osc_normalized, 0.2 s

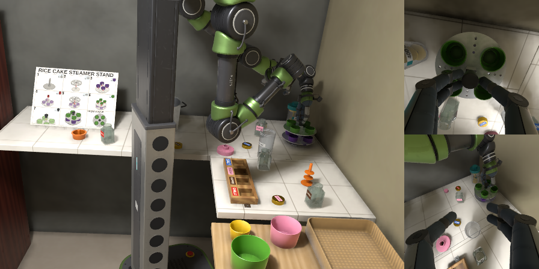R 431 -20 1246, 54 55 -64, 72 -70 0, 54, tips 0 -36 145, 12 35 147, -12 35 146. L 702 111 1026, 0 0 -100, -28 -96 0, 27, tips 0 22 144, 12 -23 146, -12 -22 146. Base. Camera -481 -1343 1708, 36 84 -41, 93 -37 8

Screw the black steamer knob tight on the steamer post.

[0.001, -0.002, 0.000, 0.000, 0.000, 0.000, 0.14, 0.000, 0.000, 0.000, 0.000, 0.000, 0.000, 0.000, 0.000, 0.000, 0.002, -0.005, 0.001, 0.000, 0.003, 0.486, 0.37, 0.000, 0.032, 0.000, 0.000, -0.028, 0.001, 0.000, -0.033, 0.001, 0.000, 0.000, 0.000]
